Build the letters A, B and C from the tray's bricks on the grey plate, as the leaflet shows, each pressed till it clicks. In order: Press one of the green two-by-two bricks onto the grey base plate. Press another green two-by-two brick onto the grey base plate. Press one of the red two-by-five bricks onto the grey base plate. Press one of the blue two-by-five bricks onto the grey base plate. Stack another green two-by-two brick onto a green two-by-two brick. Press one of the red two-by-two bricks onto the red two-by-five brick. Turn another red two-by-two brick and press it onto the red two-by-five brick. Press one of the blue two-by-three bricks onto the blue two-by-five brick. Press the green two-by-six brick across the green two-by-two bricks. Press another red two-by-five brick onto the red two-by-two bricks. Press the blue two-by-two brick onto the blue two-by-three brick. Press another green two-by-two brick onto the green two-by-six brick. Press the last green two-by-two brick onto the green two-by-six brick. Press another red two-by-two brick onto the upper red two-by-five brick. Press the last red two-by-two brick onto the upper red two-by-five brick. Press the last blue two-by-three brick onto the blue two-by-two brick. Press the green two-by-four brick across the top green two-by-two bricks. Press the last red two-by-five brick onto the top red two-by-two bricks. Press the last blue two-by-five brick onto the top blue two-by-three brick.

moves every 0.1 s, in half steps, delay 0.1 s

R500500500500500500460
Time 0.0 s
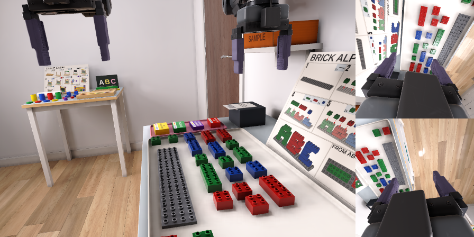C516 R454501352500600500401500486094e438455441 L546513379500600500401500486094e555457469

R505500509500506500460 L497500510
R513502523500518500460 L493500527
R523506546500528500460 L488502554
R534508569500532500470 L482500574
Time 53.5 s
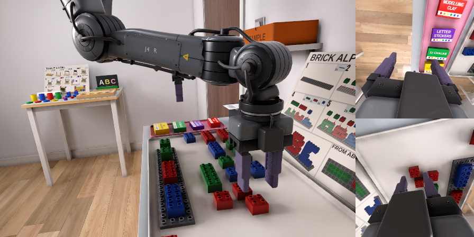C516 R533563341499600500401499484044e457488384 L498548490500600500501500400094e413492522

hold
hold
hold
R502518500
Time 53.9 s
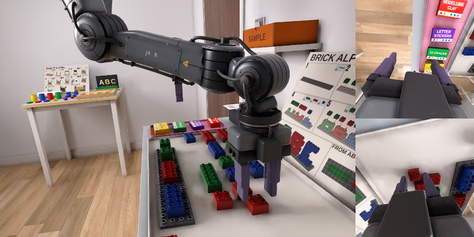C516 R532566341500600500401500484044e458488384 L498548490500600500501500400094e413492522

R502534502
R500530502
R500520500
hold
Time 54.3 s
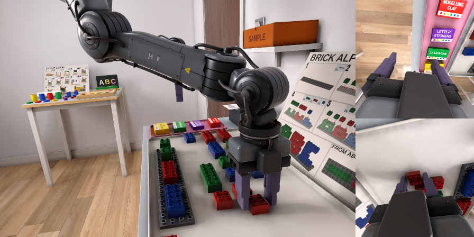C516 R533572341500600500401500484044e460487384 L498548490500600500501500400094e413492522

hold
R500500500500500500472
hold
hold
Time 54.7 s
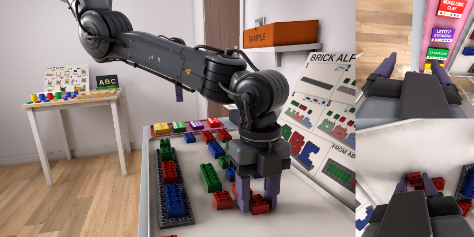C516 R533573341499600500401499484044e461487384 L498548490500600500501500400094e413492522

hold
hold
hold
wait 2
R500480500
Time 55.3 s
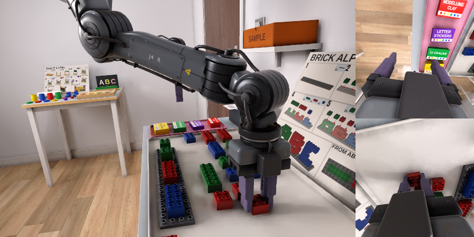C516 R533573341499600500401499484030e461487384 L498548490500600500501500400094e413492522

R494458505
R474448523
R452450542500502500500
R434470558
